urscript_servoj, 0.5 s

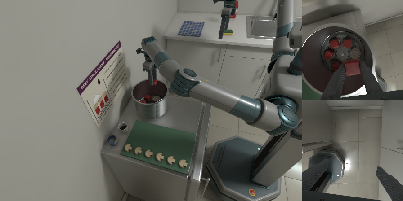R joints -15 131 39 109 -47 92 -140, 450 -355 343, 0 0 -100, 0 -100 0, 128. L joints 113 16 -109 60 -65 91 42, 739 134 200, -1 0 -100, 3 -100 0, 39. Torso joints 622. Base. Camera 283 869 939, 38 -57 -73, -88 -47 -9
servoj([-0.2623, 2.2840, 0.6881, 1.9004, -0.8196, 1.6130, -2.4470]) # right
rq_move(0) # right
servoj([1.9752, 0.2843, -1.9045, 1.0532, -1.1316, 1.5888, 0.7354]) # left
rq_move(177) # left
set_torso([0.622])
set_base([0.000, 0.000, 0.0000])

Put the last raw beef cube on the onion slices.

servoj([-0.2637, 2.2843, 0.6880, 1.8988, -0.8198, 1.6129, -2.4480]) # right
servoj([1.9387, 0.2974, -1.9147, 1.0993, -1.1569, 1.5323, 0.7620]) # left
rq_move(180) # left
set_base([0.000, 0.000, -0.0005])
